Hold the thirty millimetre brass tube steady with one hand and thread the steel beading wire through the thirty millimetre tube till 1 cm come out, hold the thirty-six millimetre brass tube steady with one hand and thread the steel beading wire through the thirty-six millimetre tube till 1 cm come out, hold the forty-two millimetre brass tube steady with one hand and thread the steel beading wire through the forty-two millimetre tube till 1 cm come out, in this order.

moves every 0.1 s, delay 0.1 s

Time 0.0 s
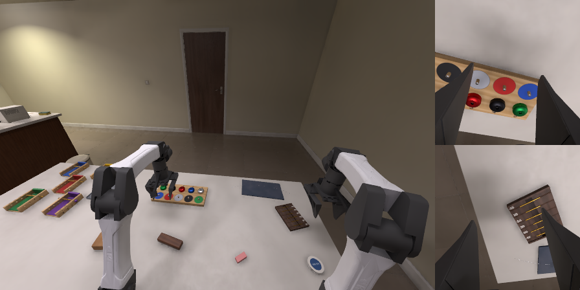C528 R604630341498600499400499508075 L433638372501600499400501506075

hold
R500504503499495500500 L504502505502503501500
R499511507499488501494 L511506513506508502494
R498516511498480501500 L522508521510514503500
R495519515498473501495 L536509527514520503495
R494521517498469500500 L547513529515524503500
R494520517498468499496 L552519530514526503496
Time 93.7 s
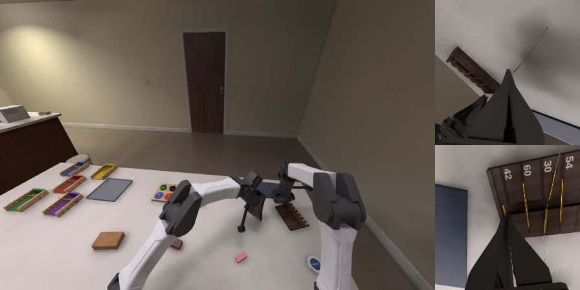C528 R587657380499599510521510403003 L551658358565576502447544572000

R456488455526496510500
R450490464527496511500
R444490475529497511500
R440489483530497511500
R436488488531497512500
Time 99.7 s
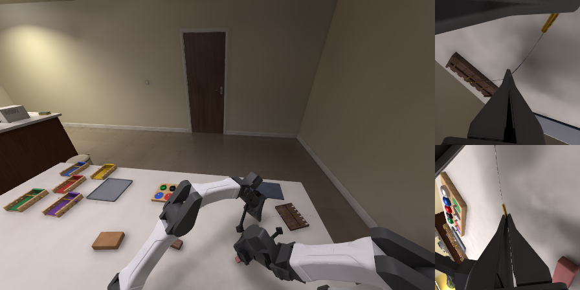C528 R526656344458561567538579451003 L549659358563577501448542575000

hold
hold
hold
L499497500501499500500
L501486504503497497500
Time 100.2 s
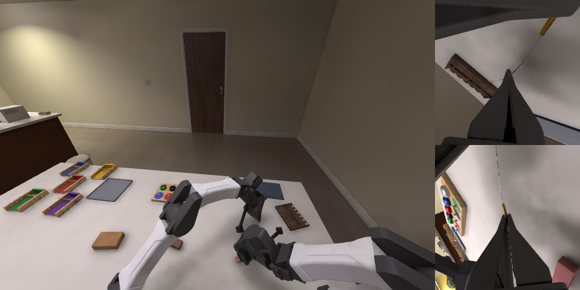C528 R526656344458561567538579451003 L549659357563578500448542574000

L498483505504496496500
L494483505504495496500
L492481504503495496500
L492478504504495496500
L494478504504495495500
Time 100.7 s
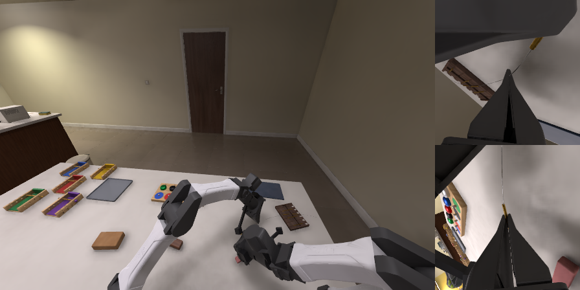C528 R526657344458561567538579451003 L547660357562578501446542573000

L492480504504495496500
L491483503503495496500
L490485503503494497500
L490485504
L490485504503494497500
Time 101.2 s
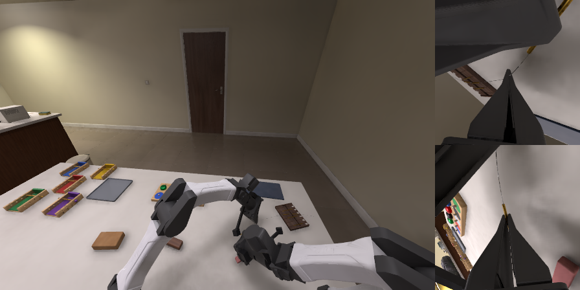C528 R526657344458561567538579451003 L544658356563577504445542572000

L490485503
L490485503503495497500
L492486503
hold
hold
